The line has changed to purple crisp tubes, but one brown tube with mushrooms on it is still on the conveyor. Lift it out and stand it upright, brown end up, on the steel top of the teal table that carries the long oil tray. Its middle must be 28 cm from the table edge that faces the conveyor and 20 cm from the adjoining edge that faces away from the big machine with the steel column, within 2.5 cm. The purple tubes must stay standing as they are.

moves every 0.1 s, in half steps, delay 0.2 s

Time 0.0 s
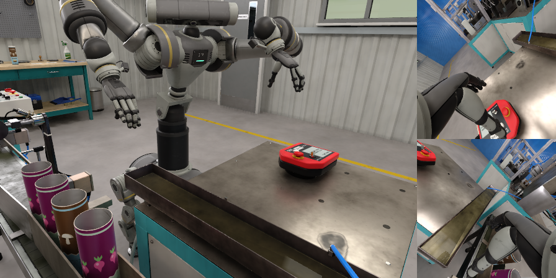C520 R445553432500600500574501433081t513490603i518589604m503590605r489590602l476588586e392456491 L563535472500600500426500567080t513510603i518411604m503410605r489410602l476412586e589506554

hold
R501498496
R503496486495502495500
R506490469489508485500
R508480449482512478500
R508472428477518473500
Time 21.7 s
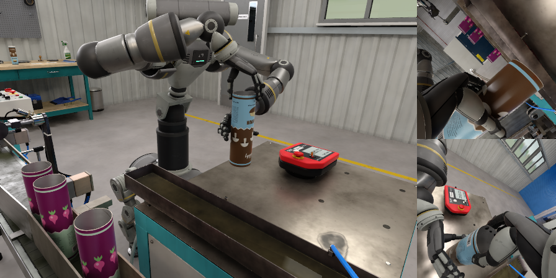C520 R526536439500600500600500505057t513508605i518575605m503579605r489575602l477574592e428514435 L527565437539500408592500539080t513507604i518415605m503414605r490414602l476414587e579530539

Lt500495500i500505500m500505500r500505500l500503502
Lt500495500i500505500m500505500r500505500l500504502
Lt500495500i500505500m500505500r500505500
Lt500495500i500505500m500505500r500505500l500503501
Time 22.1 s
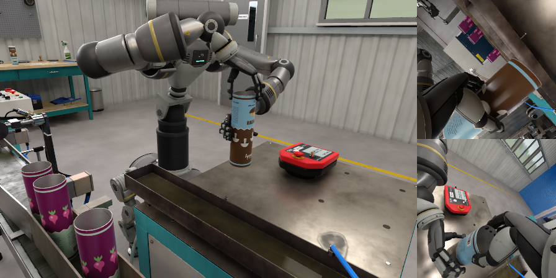C520 R526536439500600500600500505057t513508605i518575605m503579605r489575602l477574592e428514435 L527565437539500408592500539069t513501604i518421605m503419605r490420602l476417589e579530539

Lt500495500i500505500m500505500r500505500l500503501
Lt500494500i500501500m500505500r500505500
Lt500498500m500501500r500501500l500503502
Lt500491500i500504500m500501500r500501500l500506502
Lt500484500i500508500m500503500r500502500l500506501
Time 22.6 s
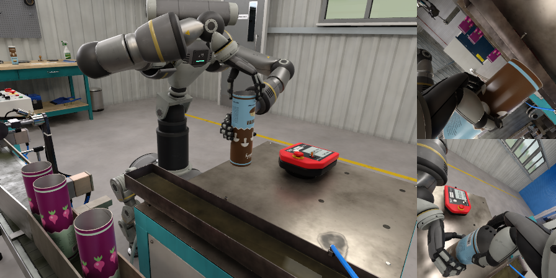C520 R526536439500600500600500505057t513508605i518575605m503579605r489575602l477574592e428514435 L527565437539500408592500539061t513498604i518424605m503424605r490424602l477421590e579530539

Lt501480499i500510500m500505500l500504501
Lt501480499r500503500l500499500
Lt501479499i500510500m500506500
Lr500503500
Lm500506499
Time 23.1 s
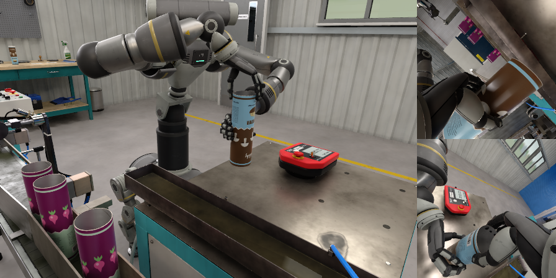C520 R526536439500600500600500505057t513508605i518575605m503579605r489575602l477574592e428514435 L527565437539500408592500539058t513496604i518426605m504425605r490425602l477425592e579530539

Ll500501500
hold
Rt500515499i499492501m501495500r500497500
Rt500505500i500497500m500498500r500499500 Ll499501500
Rt500499500i500501500m500501500r500501500
Rl500501500
Ri500501500m500501500r500501500l500502500 Ll500502501
Rt500499500i500501500m500501500r500501500
Rt500497500i500503500m500503500r500503500l500503499
Rt500492500i500507500m500507500r500506500l500506497 Lt500480499i499511500l500501500
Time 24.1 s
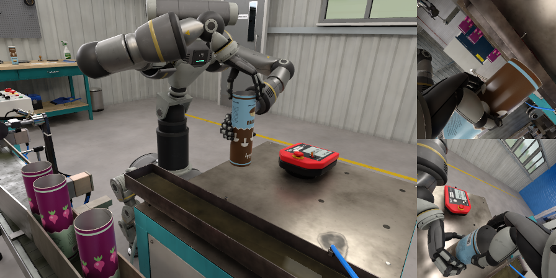C520 R526536439500600500600500505061t513506605i518578605m503581605r489577602l477576592e428514435 L527565437539500408592500539058t513496605i518426605m503425605r490425602l476425592e579530539

Rt500488500i500507500m500508500r500508500l500507497
Rt500488499i500508499r500509500l500509496
Rt500491498l499508496
Rr500505500l499506497
